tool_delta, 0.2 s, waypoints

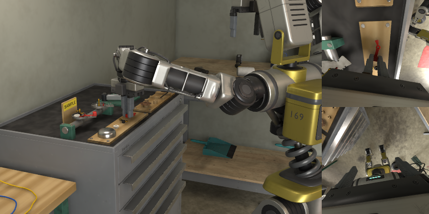R 308 154 1412, 0 100 0, 82 0 57, 110. L -114 423 1282, 0 100 0, 82 0 -58, 13. Base. Camera 453, 0 30 95, 100 -1 0

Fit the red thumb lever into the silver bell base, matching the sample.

R500500500 L500499470500500501487 B500500500
